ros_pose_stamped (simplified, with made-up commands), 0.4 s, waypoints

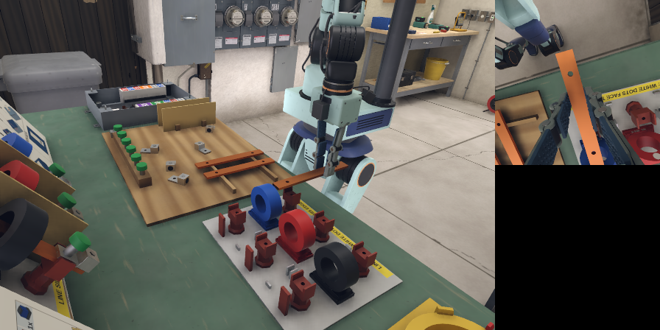R 252 248 107, -3 0 -100, 4 100 0, 25. Base. Camera 816 727 491, -50 -72 -48, -83 55 5
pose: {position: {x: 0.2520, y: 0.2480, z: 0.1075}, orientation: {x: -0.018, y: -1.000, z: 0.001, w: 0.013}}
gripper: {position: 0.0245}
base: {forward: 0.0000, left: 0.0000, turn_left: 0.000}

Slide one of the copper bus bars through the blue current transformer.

pose: {position: {x: 0.2518, y: 0.2492, z: 0.0889}, orientation: {x: -0.018, y: -1.000, z: -0.001, w: 0.011}}
gripper: {position: 0.0010}
base: {forward: -0.0001, left: 0.0000, turn_left: 0.000}
